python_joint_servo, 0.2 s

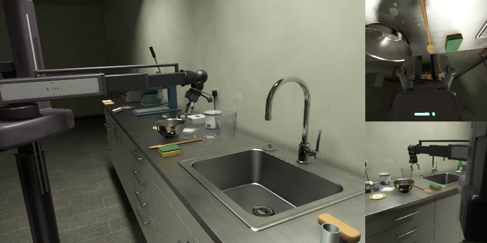R joints -45 171 168 3 -112 -171, 567 536 1077, -31 -23 -92, 60 -80 0, 56. Torso joints 757. Camera 1045 -699 1345, -37 90 -23, 93 37 -5
arm.servo_j([-0.790, 0.171, 0.168, 0.057, -1.963, -2.985])
arm.gripper.move(0.056)
torso.move(0.757)

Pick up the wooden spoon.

arm.servo_j([-0.790, 0.173, 0.170, 0.060, -1.979, -2.985])
torso.move(0.729)
